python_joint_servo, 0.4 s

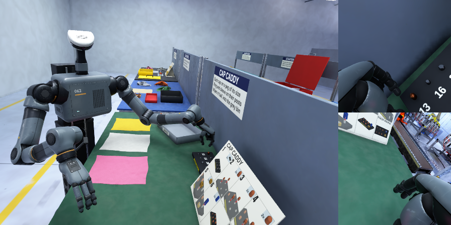R joints 13 27 -7 118 20 -89 21, 567 -273 131, 0 0 -100, 100 0 0, 96, tips 17 -13 122, 29 106 123, 6 107 125, -18 107 121. L joints 21 29 7 86 6 -81 34, 615 487 87, -2 0 -100, -79 -61 2, 12, tips 17 -26 123, 25 -67 125, 6 -43 75, -13 -41 66. Torso joints 667. Base. Camera 1164 -516 665, -62 71 -33, 74 67 6
right.servo_j([0.231, 0.475, -0.121, 2.056, 0.341, -1.554, 0.372])
right.gripper.move(0.096)
right.move_thumb(0.017, -0.013, 0.122)
right.move_index(0.029, 0.106, 0.123)
right.move_middle(0.006, 0.107, 0.125)
right.move_ring(-0.018, 0.107, 0.121)
left.servo_j([0.373, 0.510, 0.114, 1.506, 0.113, -1.414, 0.591])
left.gripper.move(0.012)
left.move_thumb(0.017, -0.026, 0.123)
left.move_index(0.025, -0.067, 0.125)
left.move_middle(0.006, -0.043, 0.075)
left.move_ring(-0.013, -0.041, 0.066)
torso.move(0.667)
base.move(0.000, 0.000, 0.000)

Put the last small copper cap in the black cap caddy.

right.servo_j([0.231, 0.475, -0.121, 2.056, 0.340, -1.554, 0.372])
left.servo_j([0.327, 0.506, 0.133, 1.571, 0.106, -1.424, 0.592])
left.gripper.move(0.013)
left.move_middle(0.006, -0.044, 0.074)
